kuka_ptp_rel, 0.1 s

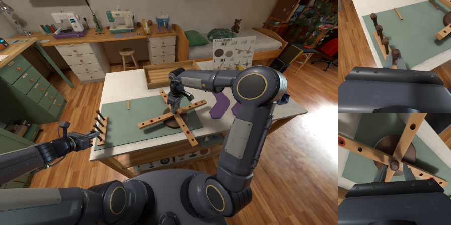R joints -15 36 8 87 155 -67 165, 491 -82 107, 0 0 -100, -76 65 0, 46. L joints 4 -4 -45 132 61 35 56, 363 356 100, 70 -25 -66, -34 -94 0, 11. Torso joints 426. Base. Camera 48 -5 633, 62 -5 -78, -8 -100 0

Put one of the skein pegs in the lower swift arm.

R: PTP_REL {A1 0.08, A2 -3.17, A3 0.41, A4 2.03, A5 -0.30, A6 0.19, A7 -1.12}
L: PTP_REL {A1 -0.99, A2 -1.44, A3 4.00, A4 0.38, A5 -3.62, A6 -1.98, A7 6.00}
L: GRIP(0.0)
